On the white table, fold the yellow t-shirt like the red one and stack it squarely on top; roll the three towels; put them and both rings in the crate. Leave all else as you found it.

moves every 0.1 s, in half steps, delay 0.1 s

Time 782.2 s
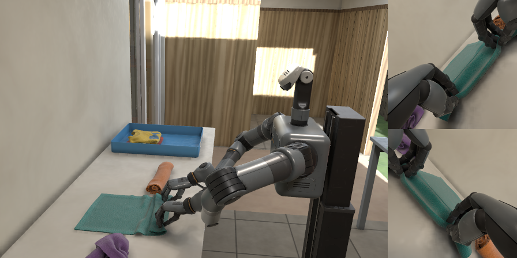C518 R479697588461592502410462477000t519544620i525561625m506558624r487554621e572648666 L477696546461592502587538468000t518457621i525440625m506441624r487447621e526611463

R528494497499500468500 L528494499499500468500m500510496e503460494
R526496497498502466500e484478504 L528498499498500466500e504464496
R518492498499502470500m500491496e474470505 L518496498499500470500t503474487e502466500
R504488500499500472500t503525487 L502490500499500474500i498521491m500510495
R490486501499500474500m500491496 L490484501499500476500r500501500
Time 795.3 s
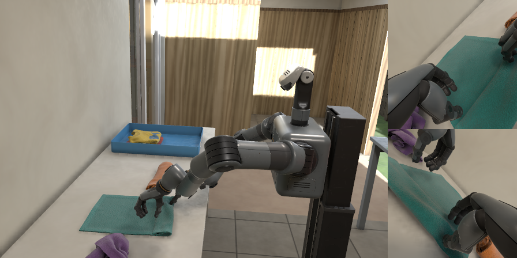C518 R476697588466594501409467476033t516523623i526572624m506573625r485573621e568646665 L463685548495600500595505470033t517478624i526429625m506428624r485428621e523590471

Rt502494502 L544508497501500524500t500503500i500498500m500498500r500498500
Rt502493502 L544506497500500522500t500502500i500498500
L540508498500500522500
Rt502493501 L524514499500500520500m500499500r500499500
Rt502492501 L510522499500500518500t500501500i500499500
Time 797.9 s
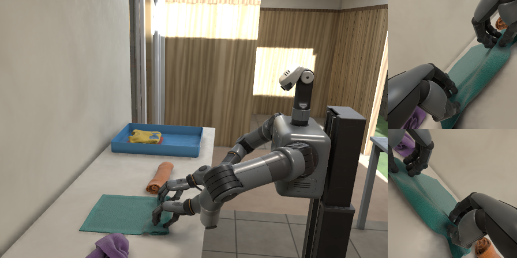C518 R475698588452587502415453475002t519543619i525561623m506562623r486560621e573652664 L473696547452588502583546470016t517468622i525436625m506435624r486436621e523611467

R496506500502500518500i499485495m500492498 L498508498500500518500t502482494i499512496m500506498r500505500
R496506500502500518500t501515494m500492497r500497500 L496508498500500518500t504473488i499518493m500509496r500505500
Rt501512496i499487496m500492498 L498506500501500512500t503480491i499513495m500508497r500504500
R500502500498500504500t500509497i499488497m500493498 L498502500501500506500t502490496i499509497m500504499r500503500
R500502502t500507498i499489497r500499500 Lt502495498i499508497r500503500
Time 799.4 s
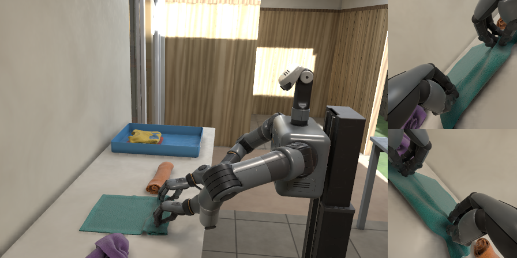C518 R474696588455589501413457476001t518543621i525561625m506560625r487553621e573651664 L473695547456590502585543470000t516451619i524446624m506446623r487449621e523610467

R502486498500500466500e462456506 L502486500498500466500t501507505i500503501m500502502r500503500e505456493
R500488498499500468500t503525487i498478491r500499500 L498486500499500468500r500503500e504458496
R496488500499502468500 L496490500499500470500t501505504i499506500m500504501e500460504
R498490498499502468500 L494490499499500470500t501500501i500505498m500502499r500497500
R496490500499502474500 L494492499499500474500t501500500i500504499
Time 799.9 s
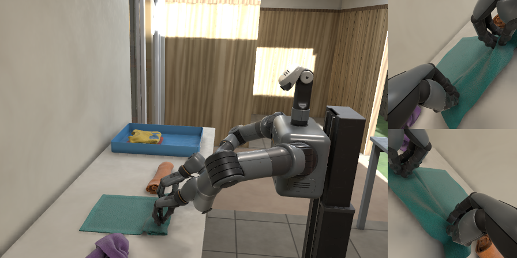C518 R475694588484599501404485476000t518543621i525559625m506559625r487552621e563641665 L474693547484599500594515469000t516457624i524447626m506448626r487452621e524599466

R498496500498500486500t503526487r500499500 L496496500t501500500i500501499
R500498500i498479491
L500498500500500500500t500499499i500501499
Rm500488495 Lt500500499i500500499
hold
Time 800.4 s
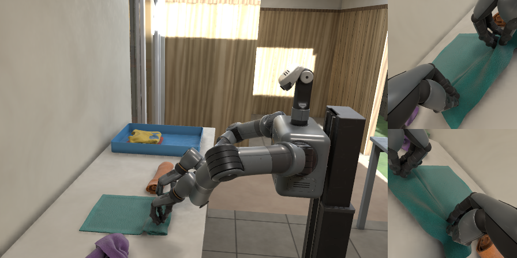C518 R475693588493600500403493476000t518543621i525559625m506559625r487551621e559637665 L473692547493600500595507469000t516459624i524449625m506448625r487448621e524595467

Lt501497499
Rm500487494 Lt501496499i500500499m500501500
hold
hold
Ri498478490 Lt501497499i500499499
hold
hold
hold
Li500499500
hold
hold
Lt500498499i500498500
Li500498500
Li500498500
Lt501497499i500499500
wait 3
Li500498500
Li500498500
Lt500497499i500498500
Li500498500
Li500498500
Li500498500m500501499
Li500498500
Li500498500
Li500496501
R504500500500502504500t502521490i498482492m500490495r500501500 L502500500500502504500t500499499i500496500m500499500r500499500
R508502499501502510500t500507498i499490497m500495498r500504500 L506500499501504510500t500501499i500495500
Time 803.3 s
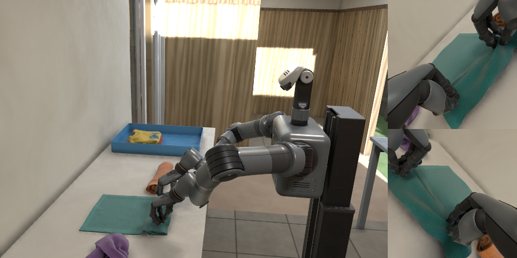C518 R475693588493600500403493477000t518543621i525559625m506558625r487551621e559637665 L473692547493600500595507469000t515459623i524449625m506449624r487448621e524595467

R512504501502504514500t499492502i500501499m500503499r499511500 L508502499502504514500t500509500i501489500m500492500r499493500
R514504500502504514500i500499499m500500499r499506500 L508502499502504514500t500505501i501489502m500497501r500497500
R512502499501502512500t499487502i500505499m500506499r499509500 L508500499501502510500t501508501i501491500m500493501r499493500
R510498499501500508500t500492501i500502500m500502500r500502500 L510498501501502508500t501503500i500497499m500497500r500497500
R510496499500500504500t500492500i501507500m500506500r499506500 L510496501501500506500t501507500i501495498m500492499r499492500
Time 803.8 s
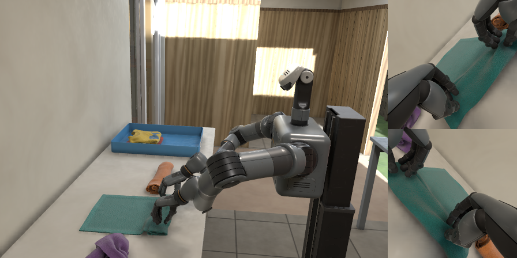C518 R478693588482598501404482479013t517532624i525561624m506562624r486562621e563641666 L475692547482598501592517466010t515467623i525438626m506442625r486442621e525599464

R510496499500500504500t500499500i500502500m500501500r500502500 L510496499500500504500t500501500i500499499m500498499r500498500
R514492498501500506500t500495500i501506500m500506500r499507500 L512494499499500506500t500505500i501495500m500494500r499494500
R516490498499500508500t500499500i500502500m500502500r500502500 L516492498499500508500t500502500i500498500r500497500
R516488498499500508500t500494500i501507500m500507500r499507500 L518490498501500508500t501508500i501492500m500491500r499491500
R518488498501500508500t500494500i501506500m500506500r499506500 L518488500501500508500t501508500i501492500m500491500r499491500
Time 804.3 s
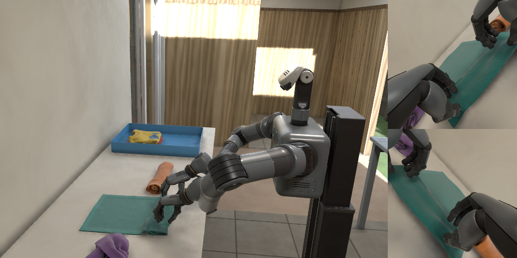C518 R481691587476597501405477479025t517526624i525567624m506567624r486568621e567642667 L478690546476597501591523466022t516473623i525434625m506435624r486435621e526600462

R512492499 L512492501
R504498500500500502500m500503500 L504498500500500502500
Lt500501501
hold
Rt500499500i500501500m500501500r500501500 Lt500501500i500499500m500498500r500498500
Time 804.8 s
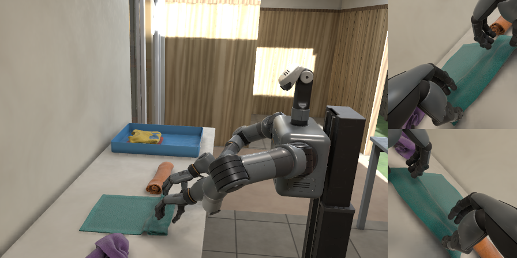C518 R483690587473596502406474479036t517520624i526573624m506574625r485574621e569642668 L480689546473596502590526466037t517480623i526426625m506427624r485426621e527600461

R498514502500500496500t500493500i501506500m500506500r499506500 L498514500500500496500t500506500i501494500m500494500r499494500e495498507
R496530502499500490500t500498500i500502500m500501500r500501500 L496530500499500490500t500501500i500499500m500499500r500499500e491506513
R496532500499500490500t500496500i500504500m500503500r500504500 L496532500499500490500t500504500i500497500m500497500r500497500e493510509
R498524498499500494500t500499500i500501500m500501500r500501500 L498526500499500494500t500501500i500499500m500499500r500499500e494508505
R500518498 L500518498500500496500e496506504
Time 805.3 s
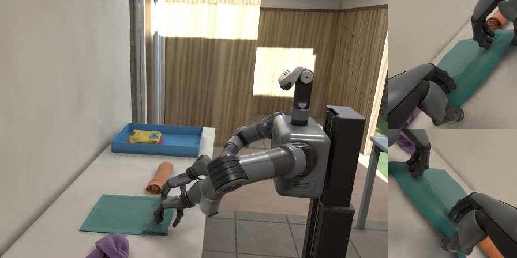C518 R482696588479598501404479479044t517516624i526577624m506577625r485577621e568643667 L479694547479598501592521466045t517484624i526423625m506423624r485423621e526601463

R502518500500500498500t500503500i500499500m500498500r500498500 L502516500t500497500i500502500m500502500r500502500e497510506
R500512502500500500500m500499500r500494500 L500512502500500502500i500502500m500501500r501506500e496510504
R498506504500500504500t501510499i500496500m500497500 L498504504501500506500t501489498i500506499m500502499
R496506504501500506500t502520496i499490499m500495499 L496504502501500506500t502480496i499511498m500505499r500505500
R494506505501500506500t503530491i499483497m500491498r500498500 L494504501501500506500t502474493i499514497m500508498
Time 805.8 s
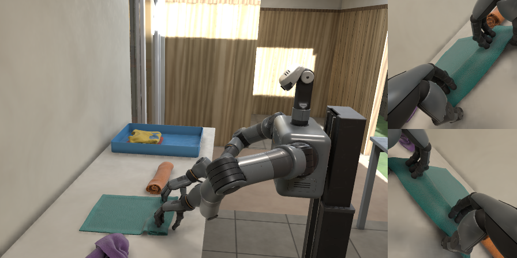C518 R482698588478597501405479479038t517521623i526575624m506576625r485573621e568644666 L480697547477597501591522466036t517477623i526426624m506424624r485427621e525604464

R496504502501500506500t503530489i499481495m500489497r500497500 L496502500501500506500t502477493i499514497m500509499r500503500
R498502502501500506500t502521492i499485496m500490498r500495500 L498500500501500506500t499511504i500496502m500498502
R500502500501500508500i499488496m500492498r501494500 L500500500501500506500t498514506i500497503m500501502r500505500
R498502500501500508500t501513495i499486497m500492499r501494500 L498500500501500508500t498512505i500498502m500504501r500505500
R498504500501500510500t502514494i499485496m500492498r500495500 L498502500501500510500t499500501i500504500m500505500r500505500
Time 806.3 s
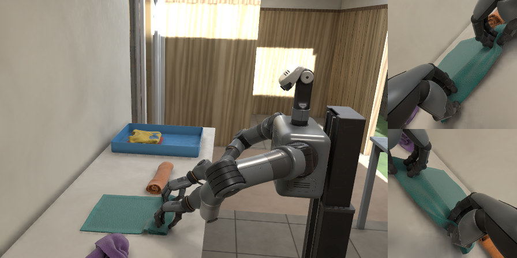C518 R481698588472596502406473479004t519545617i525565623m506566623r486567621e570646666 L479697547472596502590527466021t517469623i525434625m506430625r486432621e525606464

R498504500501500512500t502515494i499484496m500491498r500496500 L498504500501500512500t500497501i500505500m500506500r500505500
R498504500502500514500t502516493i499483495m500491498r500496500e512510499 L498504500502500514500t500497500i500504500m500505500r500505500
R498506502502500516500t502517492i499483494m500491497 L498506500500500516500t500497500i500505500m500505500r500506500
R498506502501500512500t502518491i498481493m500490496r500496500 L498506500499500512500m500505500
Rm500490496 L498504500501500506500t501493498i500505499m500502499r500505500
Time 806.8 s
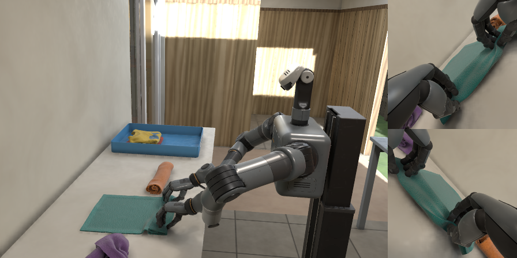C518 R481699588460592503410462478002t519545619i525564624m506564624r486561621e573649666 L478697547460592503586538466009t516465623i525441625m506439625r486441621e525610464

L498504498t503481493i499511496m500505498r500504500
Rt502519491m500490496 Lt504473488i499516493m500508496r500504500
Lt504473487i499516493
Lt504479489
Ri498480493m500489496r500499499 Lt503490496i499510496m500502500
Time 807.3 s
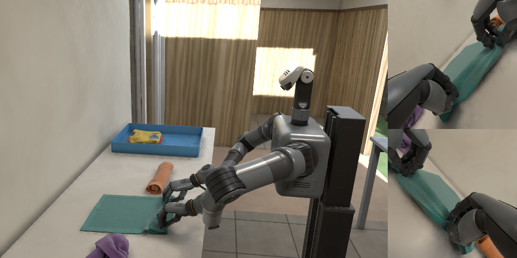C518 R481698588459591503411461478002t519545619i525564624m506564624r486559622e573650665 L478698547459591503585540466000t516450618i524445623m506445622r487446621e525611464

Rr500498499 Lt502497499i499507497m500501500r500501500
R508496501500500496500 L508492499500500496500t502498500i499506498m500501500
R518484500499500492500t502520490 L518482500499500492500i499507498r500502500
R520484498498500482500i498479492m500488495e501490508 L520480500498500482500t502496499e503466494
R516488498497500474500r500499500e477470509 L514488500497500472500t502494498i499508497m500502500e502460498
R510492499499500468500t502521490r500498500 L510492499499500468500t503490496i499510496m500503499e502458500
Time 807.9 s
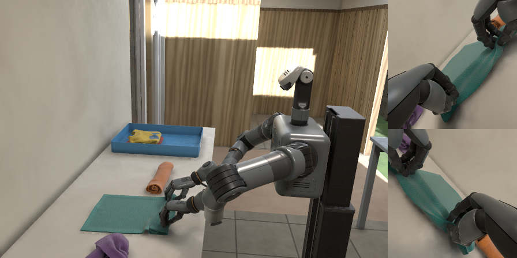C518 R483696588465594502408466479002t518545619i525563625m506562625r486558621e574648667 L481695547465594503588533466000t516453620i524445624m506444623r487448621e525607463

R506492499499500468500 L508496499499500468500t501507503i500503500m500501501r500504500e502462500
R500490498499500470500t503522489 L500492500497500470500t501506503i500504500m500503501
R494486499497500474500 L492488501497500474500t501505503r500500499
R486484502497500476500 L486484502499500476500t501501501m500501500
R486488502497500476500i498479492 L484486502500500478500t501499500i500503499r500497500
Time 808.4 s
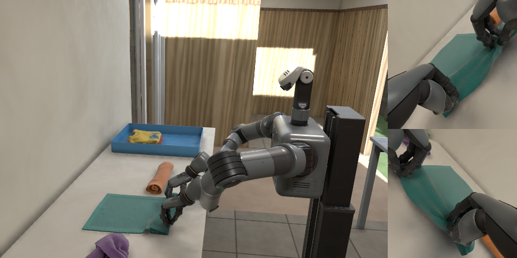C518 R485695588490599501403490479001t518544620i525563625m506562624r487556621e565639668 L483694547490600501593509466000t516457622i524446625m506446624r487451621e526597464

R490490499 L490490501498500486500i500504499m500500499
Rt503523488m500489496r500499500 Lt501498500
Lm500501500
Rm500489496
Rt503524488 Lt501498499
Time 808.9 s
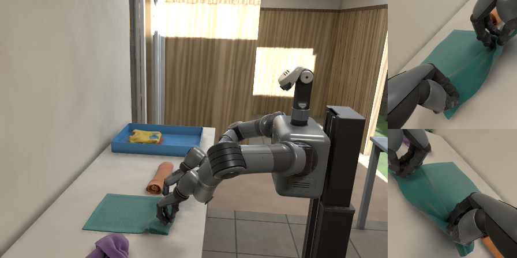C518 R483693588502600499402502479001t518544620i525562625m506561625r487555621e561636667 L481691547503600500594497465000t516458623i524447625m506447624r487448621e525592466

Rm500488495r500499500 Lt501497499m500502500
Ri498479492 L502500500500500504500t501498500i500503499m500501500
Ri498478491 L504498502502500514500t501502500i500499499m500498500r500496500
Rt503525487r500499500 L506496503501500524500t501506500i500496499m500496499r499494500
L508498503501500526500t500512500i501490500m500493499r499493499
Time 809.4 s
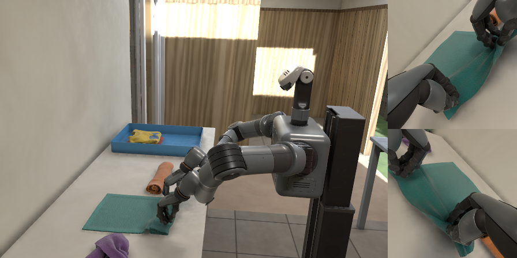C518 R484693588502600499402502479001t518544621i525562625m506561625r487555621e561636667 L481691547499600500594501466000t516458623i524447625m506447625r487448621e526594465

L506498503503500524500t500505500i500496500m500496500r500496500
L506498503503500524500t500507500i501493500m500493500r499493500
L506504503502500518500m500495501
L504514502t500509500i501491500m500490500r499490500
L500520500500500500500t500504500i500496500m500496500r500496500e495510507
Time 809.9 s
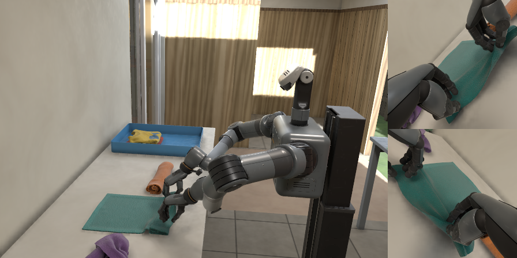C518 R484693588502600499402502479001t518544621i525562625m506561625r487554621e561636667 L482691548477597502591522466014t517468623i525437624m506438624r486438621e526601462

L500522500500500496500t500508500i501493500m500493500r499493500e493502511
L500520500499500494500t500504500i500497500m500497500r500497500e495504509
L500518500499500492500t500508500i501493500m500493500r499493500
L500514500499500492500t500504500i500497500m500496500r500496500
L500514498499500492500t500504500i500497500m500496500r500497500
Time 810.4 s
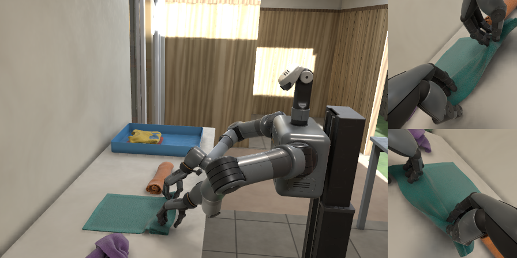C518 R483693588502600499402502479001t518544621i525562625m506561625r487554621e561636667 L482696548480598501592519466032t517477623i526429624m506429624r485429621e525603464

L498512498499500494500t500499500i500501500m500501500r500501500
hold
L496508498500500502500t500500501i500501500m500501500r500504500
Lt501492499i500504500m500501500r500505500
L494508499500500504500t502482496i499508498m500504499
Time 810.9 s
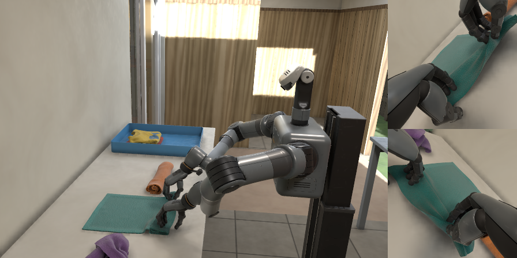C518 R484692588502600499402502479001t518544621i525562625m506561625r487554621e561636667 L482697548485599501593515466036t516480623i526427624m506427624r485427621e524603464

L494510499501498506500t503470492i499514497m500507498
L496506498501498506500i499513497m500508498r500503500
L498502498501500506500t502481492i499513496m500508498r500504500
L498502498501500506500t501486494i499512496m500508498r500505500
L498502498501500506500i499511497m500507499r500505500
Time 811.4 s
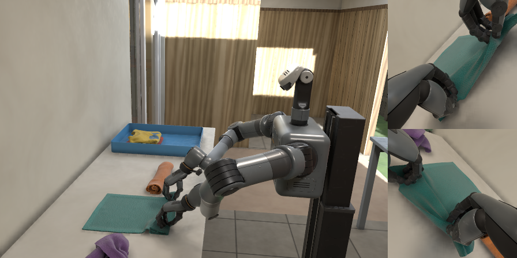C518 R484693588502600499402502479001t518544621i525562625m506561625r487554621e561636667 L481698548480598502592519466000t519452616i525441622m506436622r486434621e524605464

L496502500499500506500t502491497i499511497m500506499r500504500
L496502500499500508500t502491496i499512496m500505499r500504500
L498502500501500510500t499516508i500495502m500496503r500501500
L498502498501500512500i500498502m500499503r500502500
L498504498502500514500t500512507i500499502r500504500e497512506
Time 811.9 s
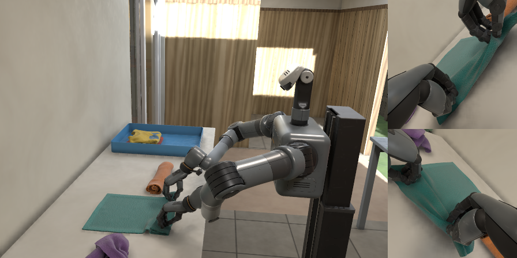C518 R484693588502600499402502479001t518544621i525562625m506561625r487554621e561636667 L480698548473596502590526466000t517451617i525442623m506442622r486440621e524607464

L500506500500500516500i500501501m500503501
L500508498500500514500t499505502i500499500m500499500r500504500
Lt501491496i499507497m500504498r500504500
Lt503479490i499514495m500507497
Lt504475486i499517493m500509496
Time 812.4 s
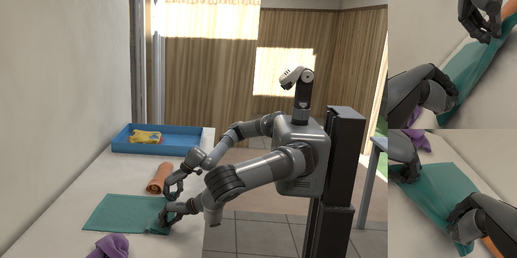C518 R484693588502600499402502479001t518544621i525562625m506561625r487554621e561636667 L479698548462592503587537466000t518454621i524443624m506442624r487445621e524610465

Lt504478488m500507497
L500502500
hold
L502500500500500496500i499517492r500501500
L506494499499500490500m500507497
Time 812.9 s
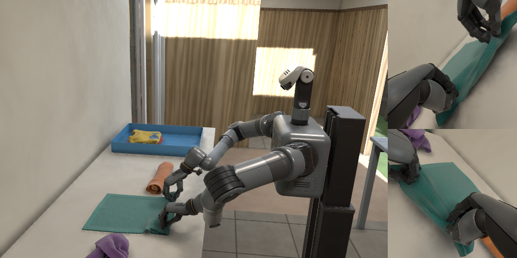C518 R484693588502600499402502479001t518544621i525562625m506561625r487554621e561636667 L479698548462592502587537466000t516449619i524444624m506445623r487447621e524610465

L508490499498500484500
L510486499498500484500
L510484499500500484500
L508484499500500484500
L506488499499500488500
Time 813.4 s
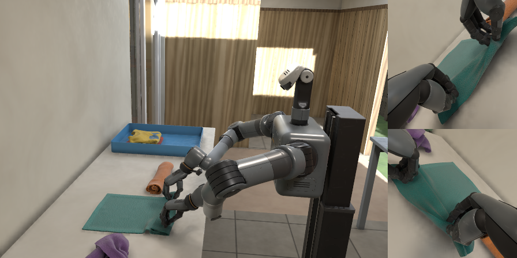C518 R484693588502600499402502479001t518544621i525562625m506561625r487554621e561636667 L482695548475597502591524466000t516449619i524444624m506445623r487448621e525606463

L504494502499500494500t501507505i500502501m500502502r500504500
hold
Lt500507503i500504500m500503501r500500501
Lt501498499i499506498m500503499r500498500
Li500506498
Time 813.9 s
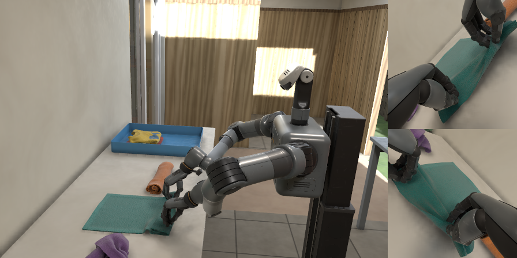C518 R484693588502600499402502479001t518544621i525562625m506561625r487554621e561636667 L483694548479598502592520466000t517455623i524444625m506447625r487450621e525603463

Lt500498499i500504499m500501499
R502496500500500502500 L500496500t500499500i500503499
R504488500501500508500 L502490500500500498500t500503500i500501499m500498499r500497500
R506480499501500512500 L502484500t500506501i500500499m500497500r500496500
R506476501502500514500 L502482502500500498500t500513501i501493500m500492500r499489500
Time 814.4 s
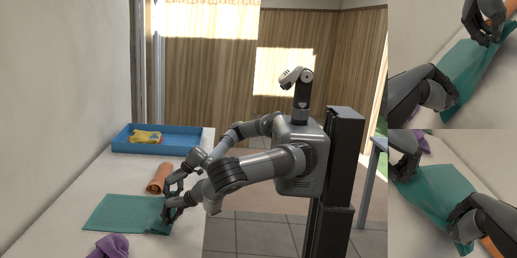C518 R484691588498600500402498479001t518544621i525562625m506561625r487554621e562636667 L483693548480598501592519466000t517456623i524444625m506447624r487447621e526602463

R508476499502500514500 L502482502t500507500i500498500m500496500r500496500
R508478499502500514500 L500482502500500498500t500509500i501493500m500493500r499493500e500480504
R506478499502500516500 L504486502500500502500t500503500i500498500m500497500r500498500e500488504
R508478499502500518500 L514498500500500516500t500508500i501493500m500492500r499493500
R510478499502500518500 L522508498501500528500t500503500i500497500m500497500r500497500
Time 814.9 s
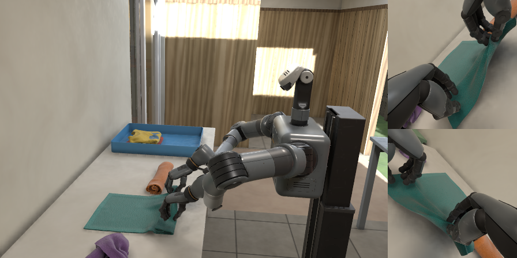C518 R485685588484599501403485479001t518544621i525562625m506561625r487554621e565636669 L484689548478598501592521466013t517468624i525438625m506438624r486438621e526599462

R510476497502500518500 L524512497503500532500t500508500i501492500m500492500r499492500
R508478497502500518500 L524514497503500532500t500503500i500497500m500497500r500497500
R508478497502500518500m500487494 L524516499501500532500t500508500i501493500m500493500r499493500e493544511
R508482499500500516500 L522512500501500526500t500511500i501490500m500490500r499489500e492536517
R506490499 L512506501502500514500t500513500i501487500m500487500r499488500
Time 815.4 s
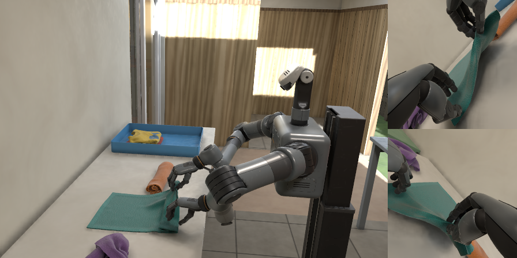C518 R487678587468595503407469479001t518545621i525562625m506561626r487554621e570638671 L489692548452588503582546467031t517477623i526429625m506429624r485429621e526610463

Lm500491500r499491500
hold
hold
hold
L502500500
L502500504
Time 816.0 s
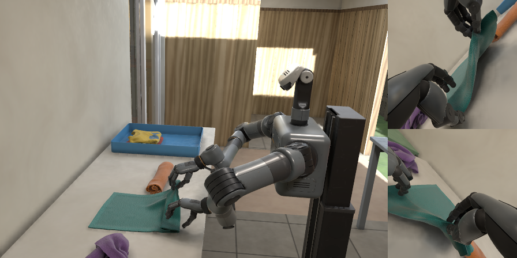C518 R487678587466594502408467479001t518545620i525562625m506561626r487554621e571638671 L490692548449586504580550467053t517488623i527418625m506418624r484418621e525612464

L502502514500500502500
L503504526501500506500
L503506530501500506500
L503504530501500506500
L505504530e487516532
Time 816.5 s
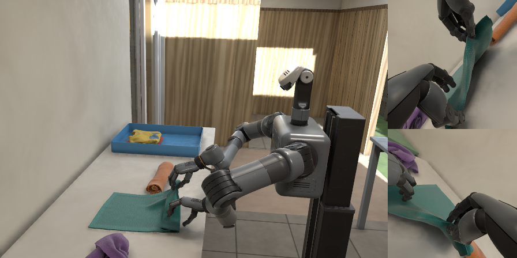C518 R487678587466594502408467479001t518545621i525562625m506561626r487554621e571638671 L490693553446584504579552467053t517488623i527418625m506418624r484418621e523616468

L505504530498500504500t500501500m500499500
L503504530499500506500
L501506526501500506500t500496500i500504500m500504500r500504500
L494506517501500508500t501493500i500503500m500502500r501506500
L489508505501500508500t502485499i499507500m500504500
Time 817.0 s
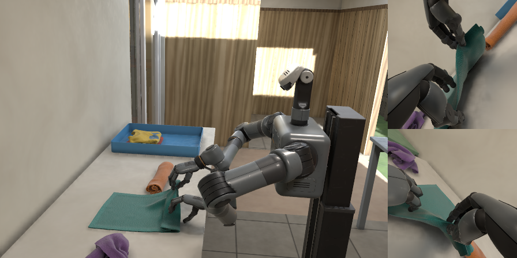C518 R487678587466594502408467479001t518545620i525562625m506561626r487554621e571638671 L491694560442581504576556467050t516486623i527420625m506420624r484420621e520621475

L486508500501500510500t502475495i499513498m500507499r500504500
L486506498501502508500t502475494i499515498m500509499r500504500
L488504497t503473490i499518495m500512497r501506500
L490502497500500502500t502481492i499515496m500511497r501508500
L492502497t501489496m500509498r501508500e498498504
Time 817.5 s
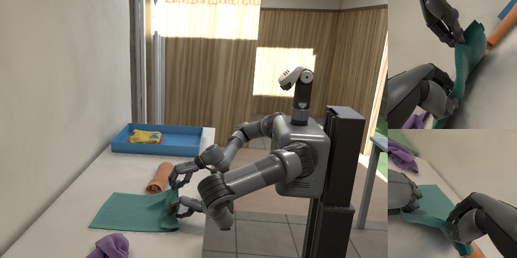C518 R487678587466594502408467479001t518545621i525562625m506561626r487554621e571638671 L487695560437577504572561467004t519455617i525437622m506432622r485428621e520623477

L492504497t501490497i499511498m500506500r501506500e498496502
L492504497i499512497m500505500r500505500e498494500
L493504495t501491497i499512497r500504500
L497504490500500498500t500493498i499511497m500504500r500504500
L501504488500500496500t500496499i499509498m500503500r500504500
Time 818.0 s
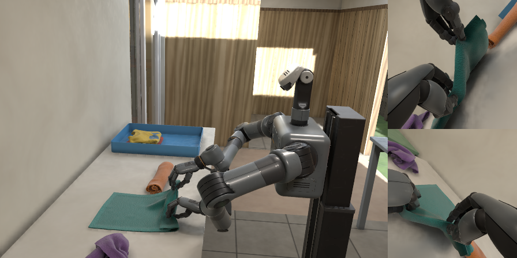C518 R487678587466594502408467479001t518545620i525563625m506561626r487554621e571638671 L485696559437577504572561467001t519455618i525437624m506438623r486438621e520622477

L502502486499500494500t500497500
L502502486499500494500t500498500r500503500
L502504486499498494500t500499500i499508498m500502500
L500504486499498494500t500493497i499511497m500504499
L497504490499500492500t502482492i499517494m500507498
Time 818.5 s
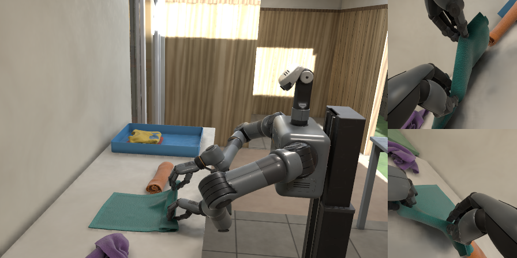C518 R487678587466594502408467478001t518545620i525563625m506561626r487554621e571638671 L486696557440580505575558467002t519456620i525437624m506439624r486442621e521621474

L497502494499500490500t502479490i498519493m500508497r500501500
L497502494t502479489i498519493
Li498520493m500508497r500502500
Lt502479489
Li498521492m500509497
Lr500501500
Lt503478488m500509496r500501500
R500498504502500502500 L499502494498500498500i498522492m500509496
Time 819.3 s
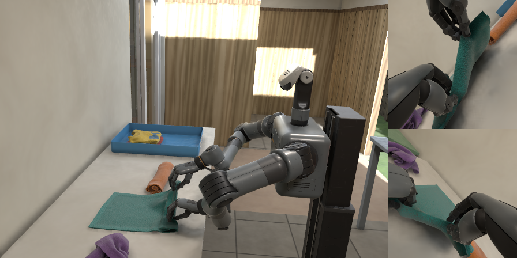C518 R487678587466594502408468478001t518545620i525563625m506561625r487554621e571639671 L485696556444583505577554467000t518455620i525438625m506441624r487445621e521619472

R502506502502498504500 L499498492495502492500r500501500
R504514502503494506500 L499492490493506487500
R504518502505492508500 L501488492492508485500t503477488m500509496r500501500
R506518499505492508500 L501484492494508485500e504458483
R506520497505492506500r500499500 L501484494494508485500m500509496
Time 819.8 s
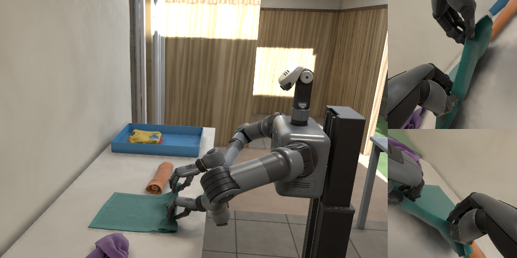C518 R488681586462593503411464473000t518545620i525563625m506561626r487554621e572640671 L486694555452588504580545461000t518455620i525439625m506441624r487446621e522614469

R506520497502492504500 L504484496494508485500
R506520497502494498500e500496502 L503488494496504484500t503476487r500501500
R506520499499498490500 L503488492498500486500i498521491m500509496
R504518498499500488500 L505490491499500488500
R504518498499500488500 L505490491499500488500
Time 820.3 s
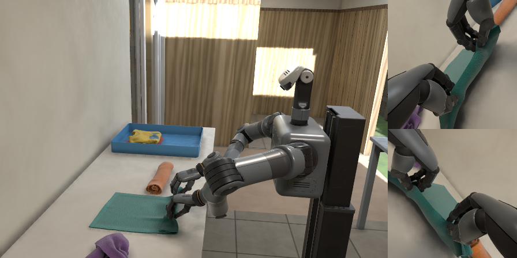C518 R489687586464593502411467469000t518545621i525563625m506561625r487554621e573640671 L487691553464593502584533457000t518455621i525439625m506442624r487447621e524605466

R504518500499500488500 L503490492501500488500
R506518501498500486500 L505492491501500488500
R512514499500500486500 L511500495498500486500m500509496
R516510498500500486500 L514506496498500486500
R516508500498500486500i498477491 L516508498498500486500
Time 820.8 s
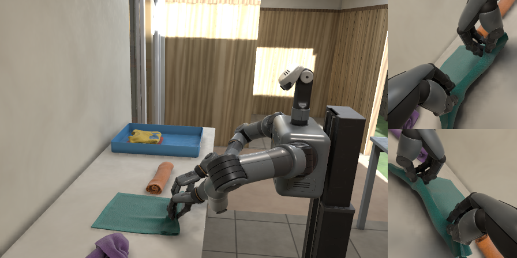C518 R492691585476597502408478469001t518545621i525562625m506561625r487554621e571639671 L489690551476597502587522456000t518455621i525439625m506442624r487447621e526601463

R514508502499500488500 L516506498499500488500
R508504501 Le500492500
L502500498500500498500
Rt503525487 L500500500
hold
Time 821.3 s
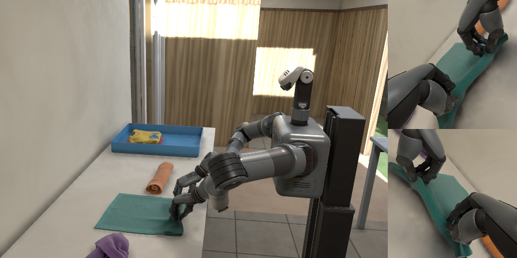C518 R494692585482598501406484469001t518544621i525562625m506561625r487554621e571638671 L492691551482598501588516456000t518455621i525439625m506442624r487447621e526599463

hold
hold
R494496501499502488500 L494498499499502488500
R490492501497502476500r500499500 L488494499497502476500
R486490502499502472500 L482490500499502472500e500456514
R488492501499502472500 L484490500499502472500
